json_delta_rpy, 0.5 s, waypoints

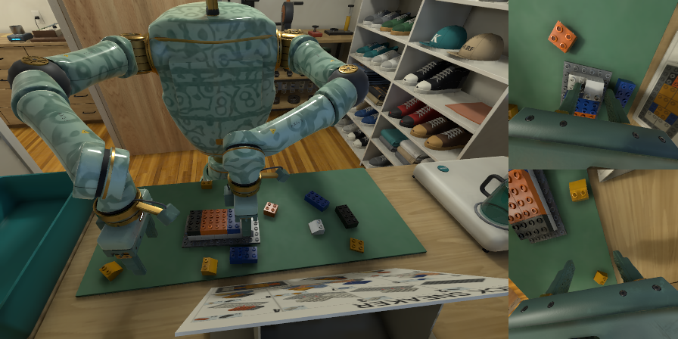R 603 -164 935, 0 0 -100, 100 -8 0, 71. L 529 46 895, 1 0 -100, 100 -5 1, 44. Base. Camera 880 21 1366, -75 9 -65, 12 99 0

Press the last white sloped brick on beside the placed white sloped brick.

{"right": {"position": {"x": 0.0, "y": 0.1, "z": -0.1}}, "left": {"position": {"x": 0.3, "y": 5.0, "z": 18.0}, "rotation": {"roll": 0.0, "pitch": 0.1, "yaw": -2.5}}}
